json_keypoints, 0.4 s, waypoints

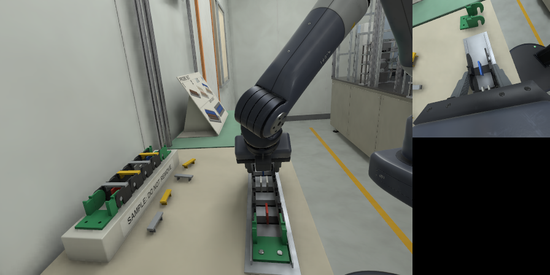R 466 -70 924, -21 -62 -76, -95 30 2, 54. Base. Camera 641 441 1179, -8 -95 -30, -99 12 -11
{"arm": {"points": [490.9, 3.9, 1015.1, 500.8, -81.1, 923.3, 430.8, -58.7, 924.4]}, "base": [0.0, 0.0, 0.000]}

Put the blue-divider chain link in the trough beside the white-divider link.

{"arm": {"points": [491.1, 3.6, 998.5, 496.3, -79.9, 906.8, 435.8, -60.5, 907.7]}}
